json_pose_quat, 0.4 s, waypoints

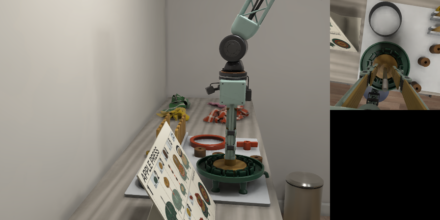R 623 -78 132, 1 0 -100, 0 -100 0, 54. Base. Camera 638 1205 558, 15 -96 -22, -99 -16 -1
{"arm": {"position": [0.623, -0.078, 0.132], "rotation": [0.000, 1.000, 0.002, 0.003], "gripper": 0.054}, "base": [0.000, 0.000, 0.000]}

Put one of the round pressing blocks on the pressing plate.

{"arm": {"position": [0.623, -0.079, 0.231], "rotation": [0.000, 1.000, 0.001, 0.000]}}
